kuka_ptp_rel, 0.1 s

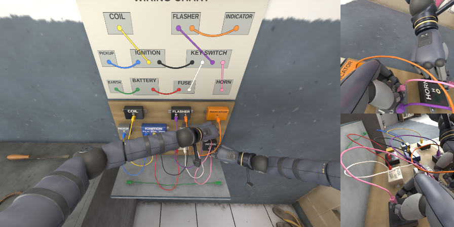R joints 70 53 -119 79 -139 -36 173, 573 -226 117, 65 32 -69, 2 90 44, 0, tips 17 40 124, 15 61 127, 6 46 63, -11 43 56, -22 42 51. L joints 64 5 -85 76 24 -26 6, 602 -198 231, 63 -22 -75, -8 93 -35, 0, tips 16 -36 124, 17 -56 125, 7 -45 63, -10 -43 56, -22 -42 51. Torso joints 818. Base. Head 0 39. Camera 131 -1 742, 78 -1 -62, -1 -100 0

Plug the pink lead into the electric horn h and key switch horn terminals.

R: PTP_REL {A1 1.73, A2 -1.37, A3 -3.29, A4 -1.33, A5 2.00, A6 -1.89, A7 -0.50}
R: GRIP(0.3)
